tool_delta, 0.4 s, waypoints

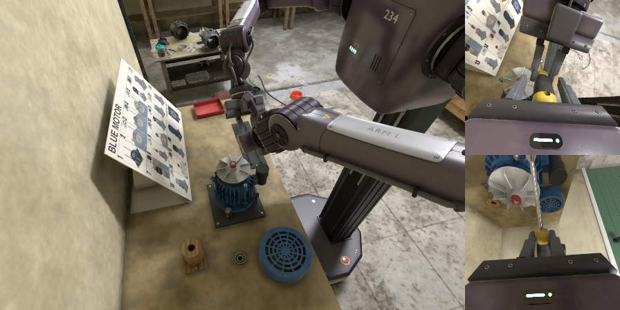R 37 505 503, 17 71 -69, 97 0 24, 26. L 42 483 486, -16 73 66, 92 -13 37, 60. Base. Camera 821, -2 75 66, 100 3 0

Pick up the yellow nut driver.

R500500499500500500474 L500500499500500500460 B500500500
